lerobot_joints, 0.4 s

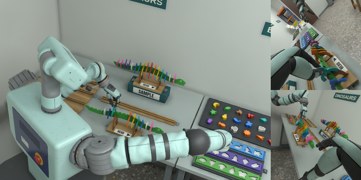R joints 95 58 -129 70 -149 -69 -69, 499 -236 172, -32 32 -89, 41 89 17, 81, tips 13 -10 103, 18 89 104, 3 90 105. L joints 23 26 -8 113 92 -108 6, 436 158 150, 3 -6 -100, -46 89 -7, 0, tips 13 -33 104, 14 -45 105, 6 -37 56. Torso joints 311. Base. Camera -416 -812 1354, 54 53 -65, 74 -67 7
{"right_j1.pos": 94.7, "right_j2.pos": 58.1, "right_j3.pos": -129.2, "right_j4.pos": 70.1, "right_j5.pos": -149.0, "right_j6.pos": -69.0, "right_j7.pos": -69.3, "right_grip.pos": 100, "right_thumb_x.pos": 12.6, "right_thumb_y.pos": -10.4, "right_thumb_z.pos": 103.3, "right_index_x.pos": 17.8, "right_index_y.pos": 89.0, "right_index_z.pos": 104.3, "right_middle_x.pos": 3.4, "right_middle_y.pos": 89.6, "right_middle_z.pos": 105.3, "left_j1.pos": 23.3, "left_j2.pos": 26.5, "left_j3.pos": -7.6, "left_j4.pos": 112.5, "left_j5.pos": 92.3, "left_j6.pos": -108.3, "left_j7.pos": 6.1, "left_grip.pos": 0, "left_thumb_x.pos": 13.1, "left_thumb_y.pos": -33.0, "left_thumb_z.pos": 104.0, "left_index_x.pos": 13.7, "left_index_y.pos": -45.5, "left_index_z.pos": 105.4, "left_middle_x.pos": 5.6, "left_middle_y.pos": -36.6, "left_middle_z.pos": 55.9, "t1.pos": 311.1, "forward.pos": 0.0, "left.pos": 0.0, "turn_left.pos": 0.0}

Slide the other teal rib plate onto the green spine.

{"right_j1.pos": 94.7, "right_j2.pos": 58.1, "right_j3.pos": -129.2, "right_j4.pos": 70.1, "right_j5.pos": -149.0, "right_j6.pos": -69.0, "right_j7.pos": -69.3, "right_grip.pos": 100, "right_thumb_x.pos": 12.6, "right_thumb_y.pos": -10.3, "right_thumb_z.pos": 103.3, "right_index_x.pos": 17.8, "right_index_y.pos": 89.0, "right_index_z.pos": 104.3, "right_middle_x.pos": 3.4, "right_middle_y.pos": 89.6, "right_middle_z.pos": 105.3, "left_j1.pos": 22.0, "left_j2.pos": 25.4, "left_j3.pos": -7.7, "left_j4.pos": 111.4, "left_j5.pos": 90.2, "left_j6.pos": -106.6, "left_j7.pos": 3.3, "left_grip.pos": 0, "left_thumb_x.pos": 14.3, "left_thumb_y.pos": -38.4, "left_thumb_z.pos": 102.2, "left_index_x.pos": 14.6, "left_index_y.pos": -39.7, "left_index_z.pos": 103.5, "left_middle_x.pos": 5.5, "left_middle_y.pos": -36.6, "left_middle_z.pos": 56.6, "t1.pos": 311.1, "forward.pos": -0.1, "left.pos": 0.0, "turn_left.pos": 0.0}
